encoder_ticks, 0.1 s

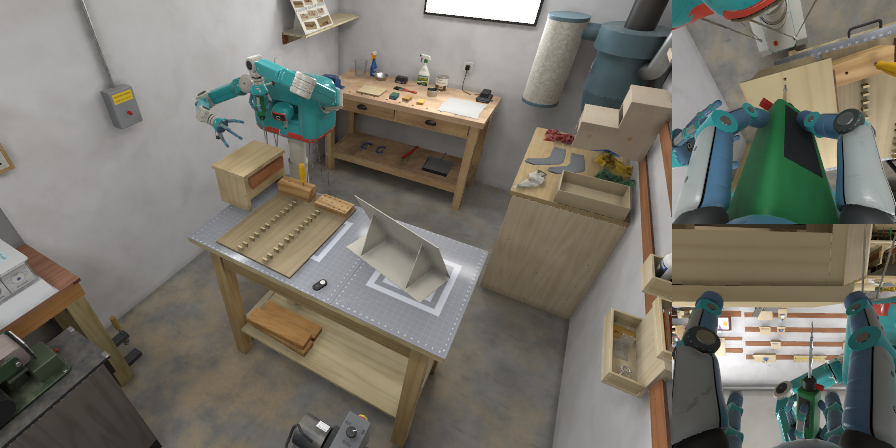R joints 20 66 -26 126 127 -48 -107, 332 -151 1227, -1 96 -29, -72 20 67, 126, tips 0 -73 123, 73 0 123, 0 73 124, -73 0 123. L joints 115 33 -64 106 121 -94 41, 274 2 1375, -1 -1 -100, -49 87 0, 36, tips 0 24 121, 25 0 122, 0 -25 121, -24 0 121. Torso joints 653. Base. Camera 1641 1237 2123, -67 -39 -63, -51 86 0
2280,2802,1753,3483,3498,1506,836,126,0,-73,123,73,0,123,0,73,124,-73,0,123,3358,2422,1317,3257,3430,979,2518,36,0,24,121,25,0,122,0,-25,121,-24,0,121,653,0,0,2048

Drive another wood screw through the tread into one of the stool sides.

2280,2802,1753,3483,3497,1506,836,126,0,-73,123,73,0,123,0,73,124,-72,0,124,3354,2421,1315,3265,3426,985,2523,21,0,-6,102,-15,0,90,2,16,90,15,0,90,653,0,0,2048
